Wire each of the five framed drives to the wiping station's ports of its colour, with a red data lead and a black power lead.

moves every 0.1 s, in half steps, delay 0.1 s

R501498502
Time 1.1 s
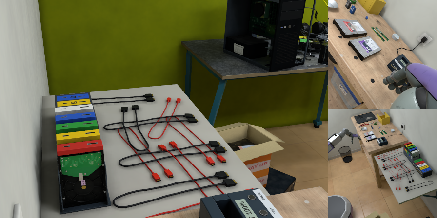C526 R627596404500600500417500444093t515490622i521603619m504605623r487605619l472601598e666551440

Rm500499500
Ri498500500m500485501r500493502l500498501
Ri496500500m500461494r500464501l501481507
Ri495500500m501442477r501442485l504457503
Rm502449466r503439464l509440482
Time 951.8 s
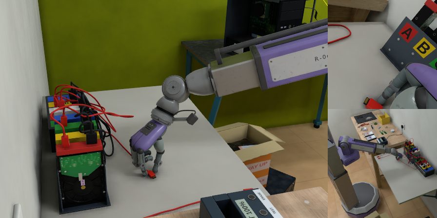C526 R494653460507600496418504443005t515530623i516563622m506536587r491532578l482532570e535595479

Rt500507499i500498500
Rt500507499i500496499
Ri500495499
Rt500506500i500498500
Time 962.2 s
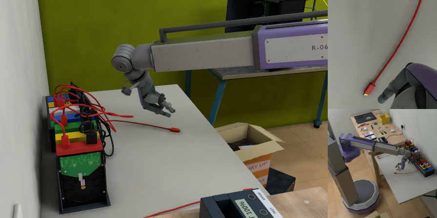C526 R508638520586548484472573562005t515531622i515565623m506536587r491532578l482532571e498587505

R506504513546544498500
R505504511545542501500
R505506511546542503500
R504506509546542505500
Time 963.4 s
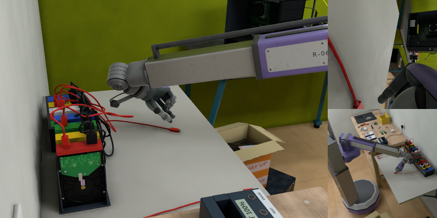C526 R509645524564572475532504595005t515531622i515565623m506536587r491532578l482532571e494598502

hold
hold
hold
R501498497
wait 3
R505510497499500498500
R507522497
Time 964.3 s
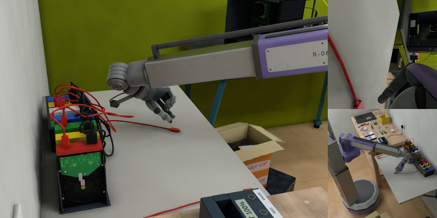C526 R509645523565572475532505595005t515531622i515565623m506536587r491532578l482532571e494598502

R509530496498498496500
R509530496
R507528497
R504522498
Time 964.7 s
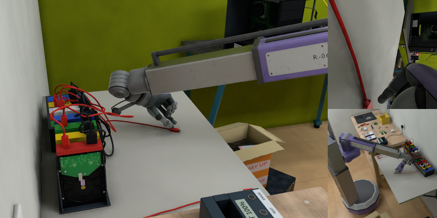C526 R511651523566570475531505595005t515531622i515565623m506536587r491532578l482532571e495603501

R500514500500500500500
R500510500
R502508499
R502506499
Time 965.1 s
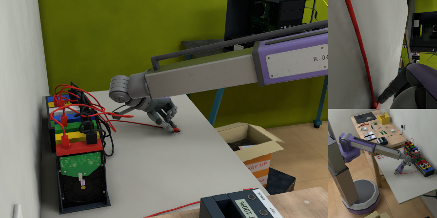C526 R511654523567570475531505595005t515531622i515565623m506536587r491532578l482532571e495606501

hold
Ri500499500
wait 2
Rt500503500i500497499
Rt500504500i501495499
Rt500504500i500497499
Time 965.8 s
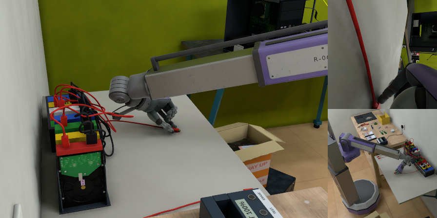C526 R511654523567570475531504595004t515532622i515565622m506536587r491532578l482532571e494607501

Rt500504500i500499500
Rt500503500i500501500
Rt500503500
Rt500504500i500499500
Rt500501500i500500501
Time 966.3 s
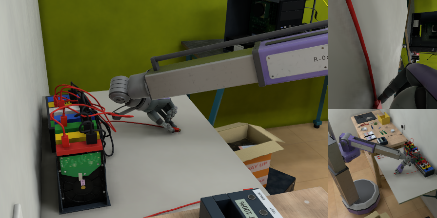C526 R511654523567570475531504595000t515536622i515565622m506536587r491532578l482532571e494607501

Ri500503501
Rt501506498i500498500m500499498r500499498l501500499
Rt502512495i502492498m500498496r500499496l502499496
Rt502514494i502488497m500498496
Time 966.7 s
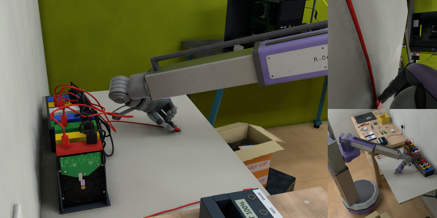C526 R511654522567570475531504595000t515538622i515565623m506536586r491531578l482532570e494607501

Rt502512495m500498496r500499496l502499496
Rt501512495i502487497m500498496r500499496l502499496
R502500499m500498496r500499496l501499496
R502494499m501498496r500499496l501499496
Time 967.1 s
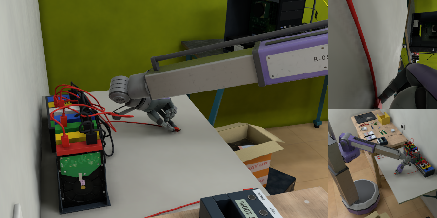C526 R511654523567570475531504595000t515540621i515565622m506534582r492530573l484531564e494607501

R502484499t501512496m501499496r500499496l501500497
R502474499t501509497i502489498m500499496r500499496l501500497
R502464499t500505499i501494499m500499496r500499496
R500456500t500504499i500496500m500499496r500499496l500501499
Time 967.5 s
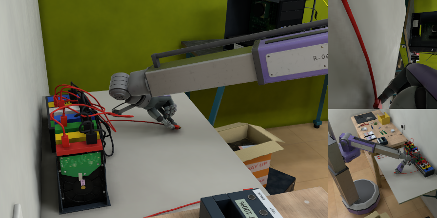C526 R511651523566570475531505595000t515539621i516565622m507534579r492529569l484530560e495605501

R500460500m500499496r500500497
R502478499m500499496l500501501
R502492499t501507498i501493499m500500497r500501498
hold
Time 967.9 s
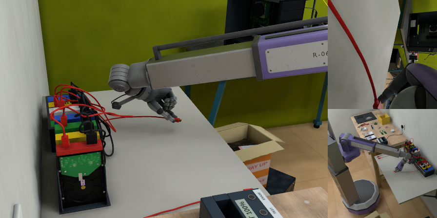C526 R511645523566570475531505595000t515538622i515565623m507533575r492528567l483531558e495599501

hold
R498474481494490507500t501508497
R495450461487478515500t501509497i501493499r500500498
R494430445482468522500m500500499r500500497
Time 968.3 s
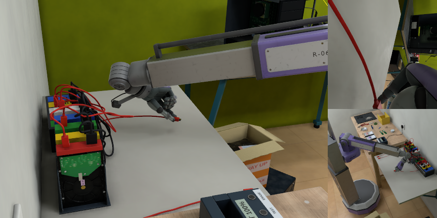C526 R510642521566571476527508596000t515539622i516564623m507533573r492529567l483531559e496597500

R494430445479464525500t501510497i501492499l501500500
R492430446478462528500t501512496i501490498m500500498l500500499
R490434450476462529500t502513495i502488497m500500498r499500497
R488436450476460529500t502515494i502486497
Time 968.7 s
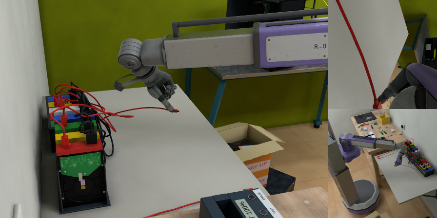C526 R509630511559578480504522597000t515539622i516564622m507533572r492529566l483531558e505579489

R488438450474460530500t502516493i502484496m500500498
R489440452475458532500t503518492i503482495r500500498l501500500
R487444453475458532500i503482495
R485446454474458530500
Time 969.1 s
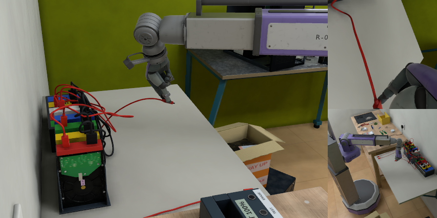C526 R505617501546587481467536587000t515540622i516564623m507533570r492529564l483531557e517563483

R483448455472458531500
R483448455473458532500
R482452453473458532500
R482454453472458531500
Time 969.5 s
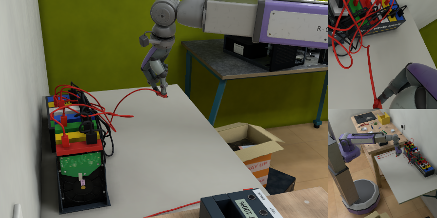C526 R501607491533592478436539566000t515540622i516564622m507533570r492529564l483531557e528552481

R480454452472458531500
R477456451472458531500
R476458449473458532500
R474460446472458531500
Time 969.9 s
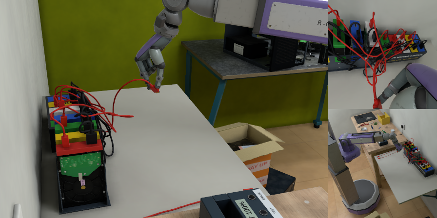C526 R497600483523593471416534541000t515540622i516564622m507533570r492529564l483531557e535546483

R474462444472458531500
R470464441472458531500
R468466437472458531500
R465470435473460528500
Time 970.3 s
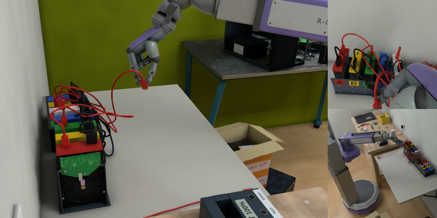C526 R491592471514591461402519510000t515540622i516564622m507533570r492529564l483531557e536545485

R460474433475462527500
R454478431475462527500
R444482429477464526500
R433490428482474517500
